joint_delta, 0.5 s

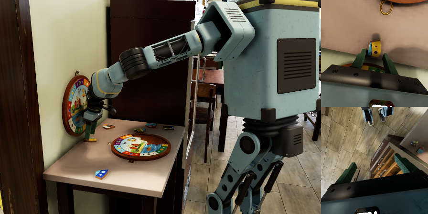R joints 156 9 -138 132 -51 37 -101, 286 -89 330, 0 0 -100, 0 100 0, 110. L joints 52 68 -70 65 75 -50 48, 412 631 36, 14 15 -98, -72 69 0, 49. Torso joints 505. Base. Camera -816 1038 569, 80 -52 -30, -53 -85 4

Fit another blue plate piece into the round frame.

R500500500499500500500500 L494486500480500511491500 B500500500
